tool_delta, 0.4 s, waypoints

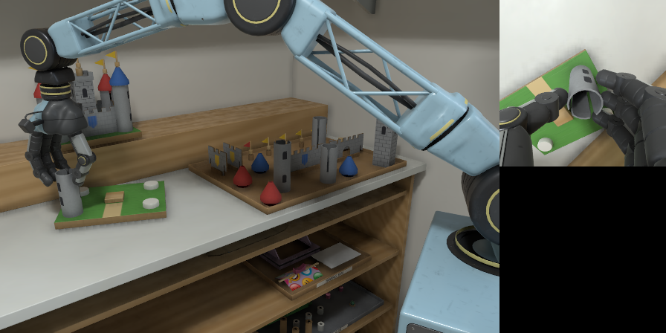R -423 334 890, -6 100 3, -93 -7 35, 42, tips 0 -31 176, 30 26 177, 0 34 179, -30 26 177. Camera 455, -1 34 94, 100 2 0

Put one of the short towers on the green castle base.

R500501490500500500507t500496500i500505500m500504500r500505500
